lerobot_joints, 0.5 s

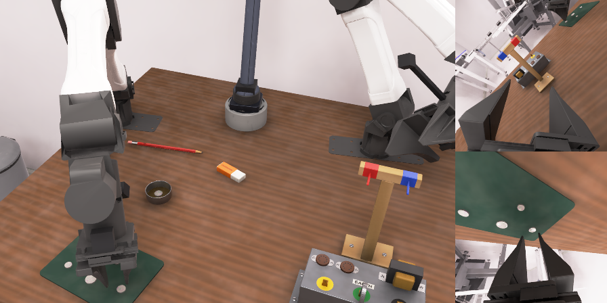R joints 23 38 76 41 90 -1, 517 -111 29, 39 16 -91, -40 92 -1, 27. L joints -66 -29 150 62 19 37, 252 314 157, 85 -40 -33, -50 -47 -73, 75. Camera 906 151 609, -77 -17 -61, -21 98 -1
{"right_j1.pos": 22.7, "right_j2.pos": 38.1, "right_j3.pos": 75.7, "right_j4.pos": 41.3, "right_j5.pos": 90.4, "right_j6.pos": -0.9, "right_grip.pos": 36, "left_j1.pos": -65.6, "left_j2.pos": -29.4, "left_j3.pos": 150.2, "left_j4.pos": 61.8, "left_j5.pos": 19.5, "left_j6.pos": 37.0, "left_grip.pos": 100}

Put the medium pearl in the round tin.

{"right_j1.pos": 22.7, "right_j2.pos": 39.0, "right_j3.pos": 76.0, "right_j4.pos": 39.7, "right_j5.pos": 90.4, "right_j6.pos": -0.9, "right_grip.pos": 31, "left_j1.pos": -65.6, "left_j2.pos": -29.4, "left_j3.pos": 150.2, "left_j4.pos": 61.8, "left_j5.pos": 19.5, "left_j6.pos": 37.0, "left_grip.pos": 100}
